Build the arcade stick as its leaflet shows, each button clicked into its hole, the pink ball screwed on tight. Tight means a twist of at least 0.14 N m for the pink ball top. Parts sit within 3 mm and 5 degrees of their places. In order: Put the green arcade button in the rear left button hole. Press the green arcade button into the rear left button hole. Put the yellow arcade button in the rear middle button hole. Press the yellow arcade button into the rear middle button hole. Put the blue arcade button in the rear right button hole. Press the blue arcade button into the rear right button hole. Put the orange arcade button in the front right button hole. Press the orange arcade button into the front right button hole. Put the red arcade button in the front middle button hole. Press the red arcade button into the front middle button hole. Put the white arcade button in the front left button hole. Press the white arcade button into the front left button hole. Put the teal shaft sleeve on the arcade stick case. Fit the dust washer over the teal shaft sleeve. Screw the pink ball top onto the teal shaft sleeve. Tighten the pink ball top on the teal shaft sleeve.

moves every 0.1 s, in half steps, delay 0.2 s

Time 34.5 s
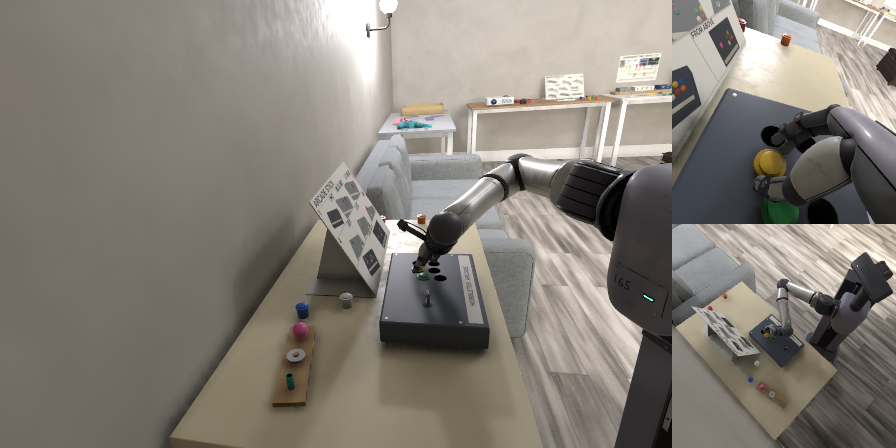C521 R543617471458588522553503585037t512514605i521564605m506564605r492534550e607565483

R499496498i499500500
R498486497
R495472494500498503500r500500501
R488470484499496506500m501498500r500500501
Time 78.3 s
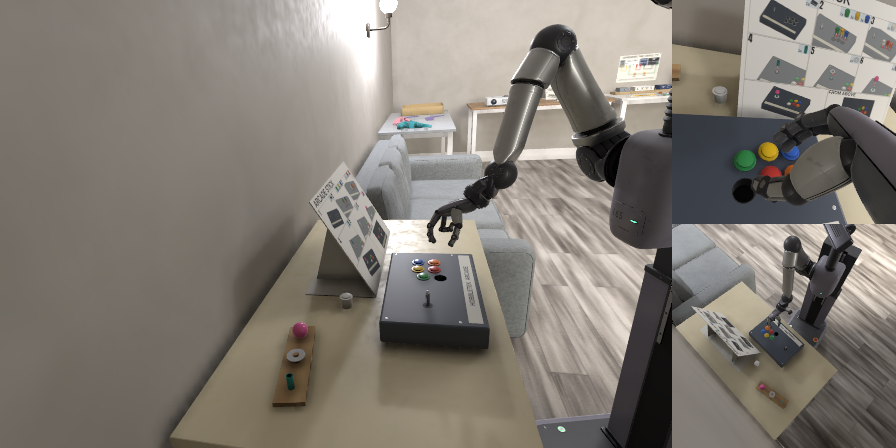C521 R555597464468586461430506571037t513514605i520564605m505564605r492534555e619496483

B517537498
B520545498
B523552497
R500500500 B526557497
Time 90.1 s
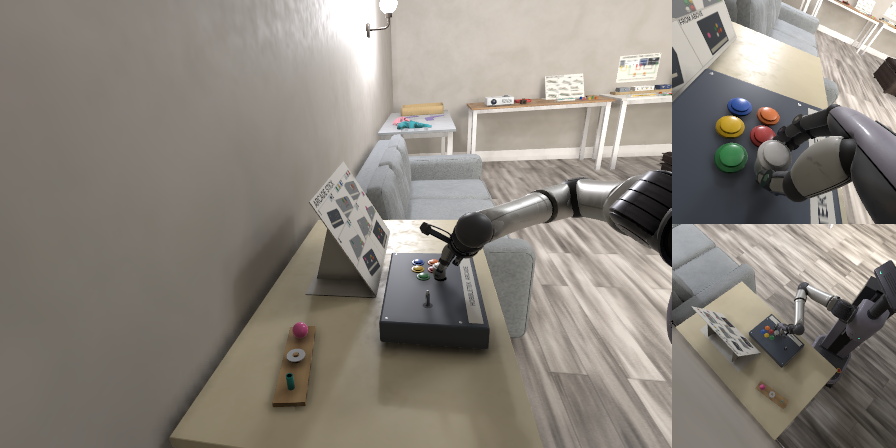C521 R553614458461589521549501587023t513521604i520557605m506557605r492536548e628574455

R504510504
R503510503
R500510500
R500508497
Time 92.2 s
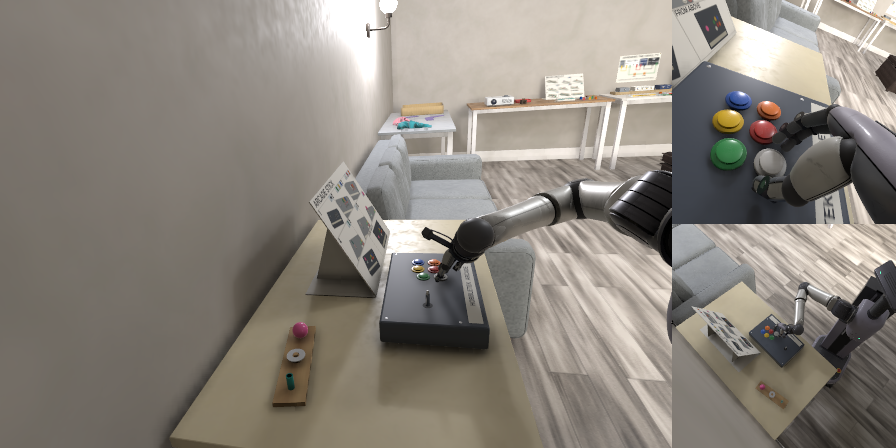C521 R554617459460589521549501587038t513514605i520564605m506566605r492534552e629575455

R497472494499498504500m500499500
R489470486497496506500m500498500
R479476476496494507500
R476490473m500498500
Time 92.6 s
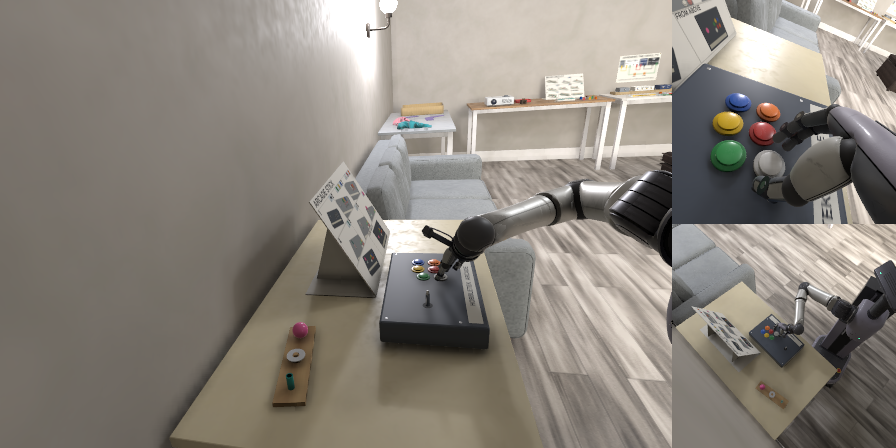C521 R554615459459589521549502587038t513514605i520564605m505566605r492534555e630575455

R476504476499496507500
R485514484
R492520489
R497520494
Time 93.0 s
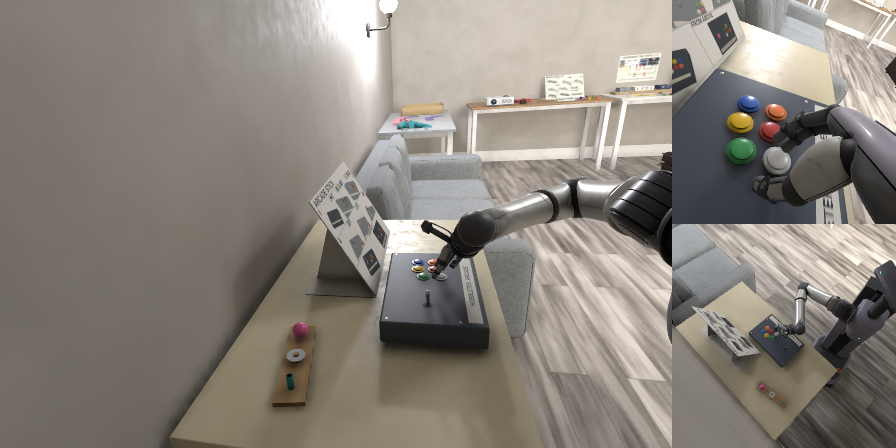C521 R550613455456588518547505588037t513514605i520564605m505564605r492534555e627573456

R499520496
R499520499
Rm499500502
hold
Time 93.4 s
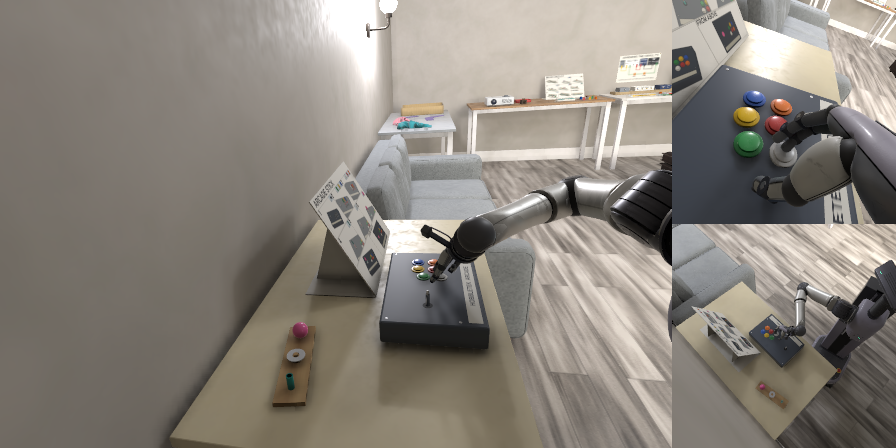C521 R550615455454587519547505588037t513514605i520564605m506564604r492534555e626573456

hold
R492488491497496497500t500504500i500496500m498498502
R480464483496492496500t500505500i500495500m499497502
R452456463499482493500t500505500i500495500
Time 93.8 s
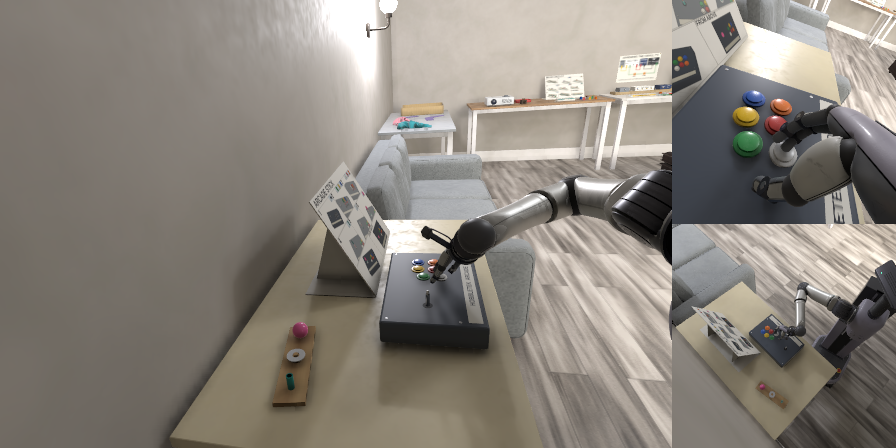C521 R550615455455587519546505588036t513515605i520563605m507564604r492534555e626572456

R425458442501474490500t500504500i500497500m500495500
R406474422503466486500t500504499m500498499
R393488412503460483500t500501500m500498500
R389496408504458482500t500504499i499497499m500498499
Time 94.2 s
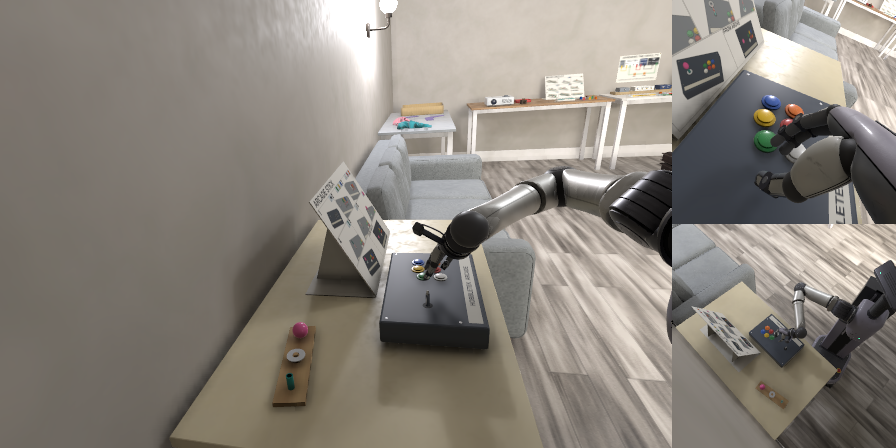C521 R540609447457589514536503593026t513520604i520558605m506559605r492534555e613562458

R387498406503454480500t500499500i499500500m500501500
R389498405503452480500m500499500
R389498405503452480500i500501501
R390498406503452480500
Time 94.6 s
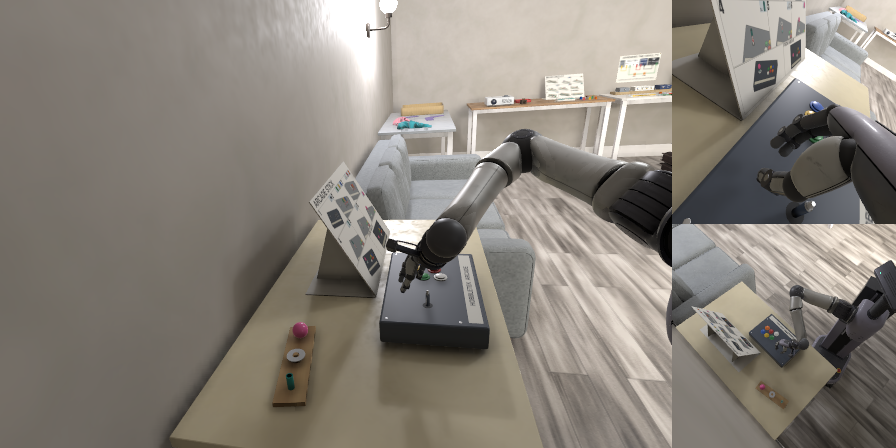C521 R523609434464593507513498599024t513521604i519558605m506559605r492534555e589541451

R392498408504450482500
R393500409503450480500
R393500409504450482500
R392498408504452482500
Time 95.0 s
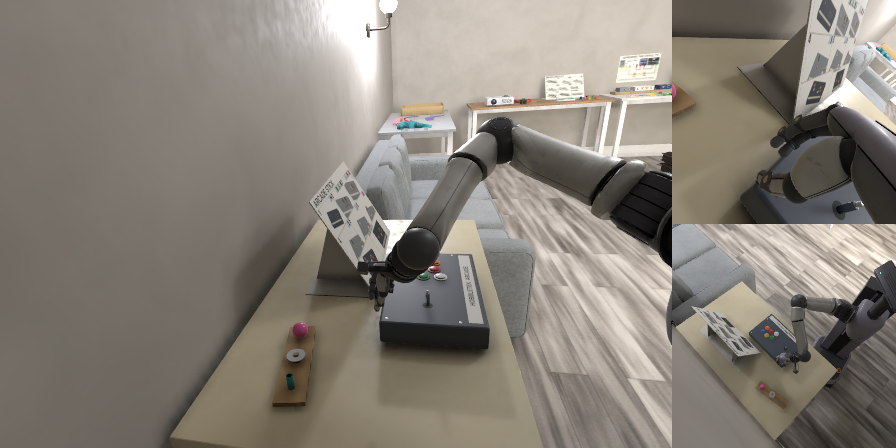C521 R507610420474597501487496599025t513520604i519558606m506558605r492534555e573535439

R389498405503452483500
R387498403503452483500e430522412
R384500403503452483500
R387502406503456483500
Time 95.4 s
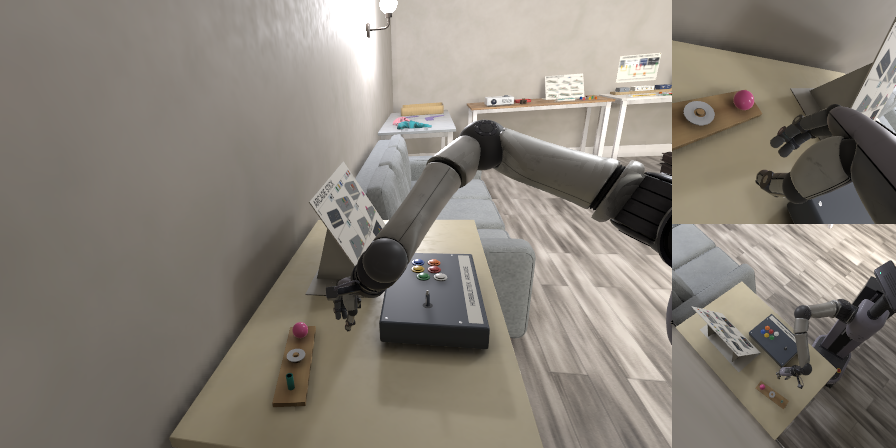C521 R490610406485599497462497593025t513520604i519558606m506558605r492534555e561535425

R396508412503462486500
R420522430503470489500
R446532452501478493500
R472528474
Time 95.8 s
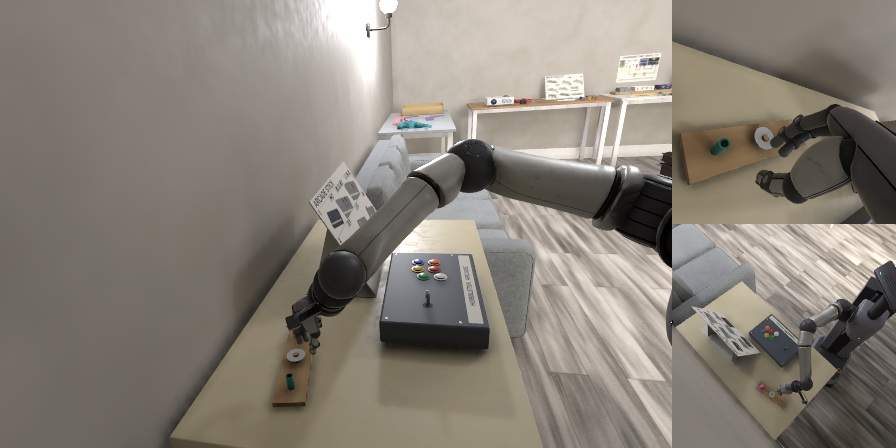C521 R473611392494600496443500582025t513520604i519558606m506558605r492534555e552542410

hold
hold
hold
hold
